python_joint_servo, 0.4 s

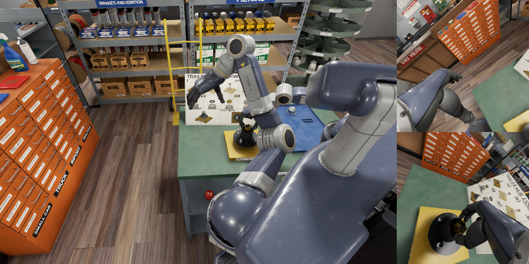R joints 73 99 -92 112 89 -49 13, 461 -230 149, 0 -1 -100, 87 49 0, 39, tips 15 20 124, 24 74 125, 6 74 125, -10 40 66, -21 39 60. L joints -63 97 39 65 -99 -114 43, 484 6 375, 2 -10 -99, -56 -82 8, 96, tips 15 12 123, 21 -106 124, 4 -106 125, -13 -107 122, -28 -104 102. Torso joints 581. Base. Camera -29 370 813, 61 -39 -69, -55 -84 -2
right.servo_j([1.273, 1.723, -1.606, 1.962, 1.556, -0.850, 0.227])
right.gripper.move(0.039)
right.move_thumb(0.015, 0.020, 0.124)
right.move_index(0.024, 0.074, 0.125)
right.move_middle(0.006, 0.074, 0.125)
right.move_ring(-0.010, 0.040, 0.066)
right.move_little(-0.021, 0.039, 0.060)
left.servo_j([-1.094, 1.688, 0.680, 1.132, -1.721, -1.993, 0.756])
left.gripper.move(0.096)
left.move_thumb(0.015, 0.012, 0.123)
left.move_index(0.021, -0.106, 0.124)
left.move_middle(0.004, -0.106, 0.125)
left.move_ring(-0.013, -0.107, 0.122)
left.move_little(-0.028, -0.104, 0.102)
torso.move(0.581)
base.move(0.000, 0.000, 0.000)

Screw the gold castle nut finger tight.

right.servo_j([1.189, 1.560, -1.501, 1.676, 1.989, -1.146, -0.746])
right.move_thumb(0.014, 0.020, 0.125)
right.move_index(0.024, 0.073, 0.125)
right.move_ring(-0.010, 0.040, 0.065)
left.servo_j([-1.093, 1.689, 0.680, 1.130, -1.721, -1.993, 0.756])
